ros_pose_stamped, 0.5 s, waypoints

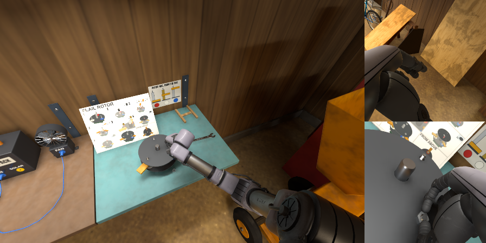R 518 -467 125, 0 1 -100, 90 -43 -1, 4, tips 15 32 108, 22 58 109, 5 44 65, -12 42 58, -28 40 53. L 538 459 521, 71 41 -57, 50 -87 0, 96, tips 15 12 123, 26 -105 124, 5 -106 125, -16 -106 122, -40 -102 103. Base. Head -58 45. Camera 203 -69 854, 37 -60 -71, -85 -53 0
right_pose: {position: {x: 0.5184, y: -0.4671, z: 0.1246}, orientation: {x: -0.846, y: -0.533, z: -0.001, w: 0.005}}
right_gripper: {position: 0.0043}
right_thumb: {thumb_x: 0.0148, thumb_y: 0.0318, thumb_z: 0.1078}
right_index: {index_x: 0.0219, index_y: 0.0584, index_z: 0.1094}
right_middle: {middle_x: 0.0050, middle_y: 0.0439, middle_z: 0.0651}
right_ring: {ring_x: -0.0117, ring_y: 0.0423, ring_z: 0.0583}
right_little: {little_x: -0.0276, little_y: 0.0396, little_z: 0.0527}
left_pose: {position: {x: 0.5377, y: 0.4593, z: 0.5215}, orientation: {x: -0.856, y: -0.229, z: -0.447, w: 0.120}}
left_gripper: {position: 0.0960}
left_thumb: {thumb_x: 0.0150, thumb_y: 0.0120, thumb_z: 0.1231}
left_index: {index_x: 0.0259, index_y: -0.1054, index_z: 0.1244}
left_middle: {middle_x: 0.0050, middle_y: -0.1062, middle_z: 0.1253}
left_ring: {ring_x: -0.0161, ring_y: -0.1064, ring_z: 0.1217}
left_little: {little_x: -0.0397, little_y: -0.1020, little_z: 0.1032}
base: {forward: 0.0000, left: 0.0000, turn_left: 0.000}
head: {pan: -1.016, tilt: 0.784}

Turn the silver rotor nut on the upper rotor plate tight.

right_pose: {position: {x: 0.5154, y: -0.4654, z: 0.1236}, orientation: {x: -0.999, y: 0.040, z: 0.003, w: 0.003}}
right_gripper: {position: 0.0000}
right_thumb: {thumb_x: 0.0164, thumb_y: 0.0395, thumb_z: 0.1049}
right_index: {index_x: 0.0219, index_y: 0.0509, index_z: 0.1057}
right_middle: {middle_x: 0.0050, middle_y: 0.0448, middle_z: 0.0631}
right_ring: {ring_x: -0.0117, ring_y: 0.0430, ring_z: 0.0564}
right_little: {little_x: -0.0276, little_y: 0.0405, little_z: 0.0510}
left_pose: {position: {x: 0.5380, y: 0.4595, z: 0.5216}, orientation: {x: -0.856, y: -0.229, z: -0.447, w: 0.120}}
left_thumb: {thumb_x: 0.0150, thumb_y: 0.0119, thumb_z: 0.1231}
